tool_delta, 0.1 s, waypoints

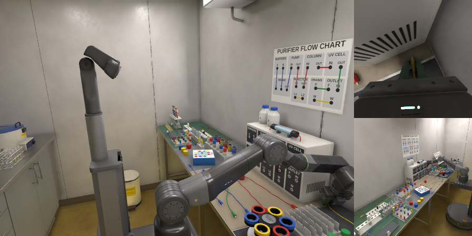R 702 667 892, 4 87 50, 100 -1 -7, 18. Base. Camera 683, -1 23 97, 100 4 0

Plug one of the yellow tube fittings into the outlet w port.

R497500499501500501501 B500499500
